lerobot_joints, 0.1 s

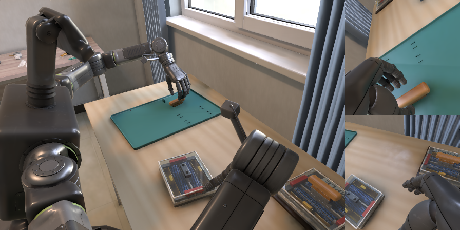R joints 101 87 -60 108 -62 80 -148, 445 -330 165, -32 54 -78, 95 15 -28, 96, tips 15 -12 123, 21 106 124, 4 106 125, -13 107 122, -28 104 102. L joints 102 57 -75 78 115 -77 -57, 598 294 52, 1 0 -100, -24 97 0, 41, tips 15 -19 124, 21 -75 125, 4 -75 125, -12 -75 121, -28 -77 109. Torso joints 92. Base. Camera 199 -673 600, 30 79 -53, 91 -41 -9
{"right_j1.pos": 100.7, "right_j2.pos": 87.1, "right_j3.pos": -60.0, "right_j4.pos": 108.1, "right_j5.pos": -61.9, "right_j6.pos": 80.1, "right_j7.pos": -147.9, "right_grip.pos": 100, "right_thumb_x.pos": 15.0, "right_thumb_y.pos": -12.0, "right_thumb_z.pos": 123.1, "right_index_x.pos": 21.1, "right_index_y.pos": 105.7, "right_index_z.pos": 124.2, "right_middle_x.pos": 4.0, "right_middle_y.pos": 106.3, "right_middle_z.pos": 125.3, "right_ring_x.pos": -12.5, "right_ring_y.pos": 106.7, "right_ring_z.pos": 121.6, "right_little_x.pos": -28.1, "right_little_y.pos": 104.4, "right_little_z.pos": 102.2, "left_j1.pos": 102.3, "left_j2.pos": 56.6, "left_j3.pos": -75.4, "left_j4.pos": 78.1, "left_j5.pos": 115.1, "left_j6.pos": -76.8, "left_j7.pos": -57.3, "left_grip.pos": 43, "left_thumb_x.pos": 15.0, "left_thumb_y.pos": -18.8, "left_thumb_z.pos": 124.2, "left_index_x.pos": 20.7, "left_index_y.pos": -74.6, "left_index_z.pos": 125.4, "left_middle_x.pos": 4.2, "left_middle_y.pos": -75.2, "left_middle_z.pos": 124.9, "left_ring_x.pos": -12.4, "left_ring_y.pos": -75.1, "left_ring_z.pos": 121.5, "left_little_x.pos": -27.8, "left_little_y.pos": -77.2, "left_little_z.pos": 109.3, "t1.pos": 91.7, "forward.pos": 0.0, "left.pos": 0.0, "turn_left.pos": 0.0}

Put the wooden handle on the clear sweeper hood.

{"right_j1.pos": 100.7, "right_j2.pos": 87.1, "right_j3.pos": -60.0, "right_j4.pos": 108.1, "right_j5.pos": -61.9, "right_j6.pos": 80.1, "right_j7.pos": -147.9, "right_grip.pos": 100, "right_thumb_x.pos": 14.9, "right_thumb_y.pos": -12.0, "right_thumb_z.pos": 123.1, "right_index_x.pos": 21.1, "right_index_y.pos": 105.6, "right_index_z.pos": 124.3, "right_middle_x.pos": 3.9, "right_middle_y.pos": 106.3, "right_middle_z.pos": 125.3, "right_ring_x.pos": -12.6, "right_ring_y.pos": 106.7, "right_ring_z.pos": 121.6, "right_little_x.pos": -28.2, "right_little_y.pos": 104.3, "right_little_z.pos": 102.2, "left_j1.pos": 100.5, "left_j2.pos": 56.9, "left_j3.pos": -75.4, "left_j4.pos": 78.9, "left_j5.pos": 114.6, "left_j6.pos": -75.1, "left_j7.pos": -57.7, "left_grip.pos": 34, "left_thumb_x.pos": 14.9, "left_thumb_y.pos": -23.2, "left_thumb_z.pos": 124.2, "left_index_x.pos": 20.7, "left_index_y.pos": -70.3, "left_index_z.pos": 125.4, "left_middle_x.pos": 4.2, "left_middle_y.pos": -71.7, "left_middle_z.pos": 124.9, "left_ring_x.pos": -12.4, "left_ring_y.pos": -70.8, "left_ring_z.pos": 121.5, "left_little_x.pos": -27.8, "left_little_y.pos": -72.7, "left_little_z.pos": 109.3, "t1.pos": 91.6, "forward.pos": 0.0, "left.pos": -0.1, "turn_left.pos": 0.0}
